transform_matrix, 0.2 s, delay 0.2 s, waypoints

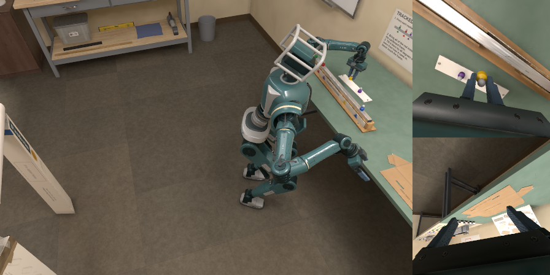R 424 -387 960, 71 -5 -70, 8 100 0, 110. L 448 398 920, 1 0 -100, -72 69 -1, 22. Base. Camera -92 -1332 2086, -17 65 -74, 97 23 -3
right matrix: -0.696 0.076 0.714 0.424 0.054 0.997 -0.054 -0.387 -0.716 0.001 -0.698 0.960; gripper: 0.110
left matrix: -0.692 -0.722 0.012 0.448 -0.722 0.692 -0.002 0.398 -0.007 -0.010 -1.000 0.920; gripper: 0.022
base: 0.000 0.000 0.000

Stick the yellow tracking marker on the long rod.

right matrix: -0.696 0.076 0.714 0.423 0.054 0.997 -0.054 -0.387 -0.716 0.001 -0.698 0.960
left matrix: -0.667 -0.745 0.006 0.445 -0.745 0.667 -0.003 0.342 -0.002 -0.007 -1.000 0.922; gripper: 0.000
